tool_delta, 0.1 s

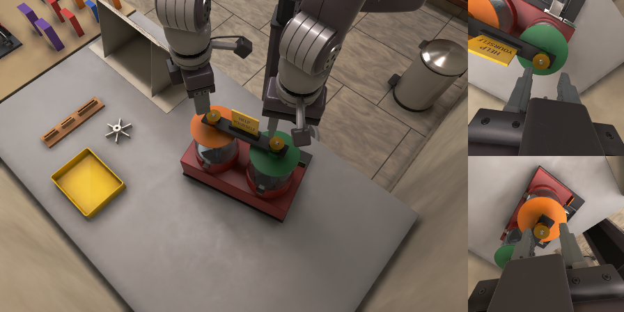R -70 533 386, 0 100 1, -31 -1 95, 39. L 97 530 308, 0 100 0, 98 0 -22, 39. Base. Camera 1667, 0 90 43, 100 0 0

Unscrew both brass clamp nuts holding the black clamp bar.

R488494518500500500500 L501494520500500499500 B500500500
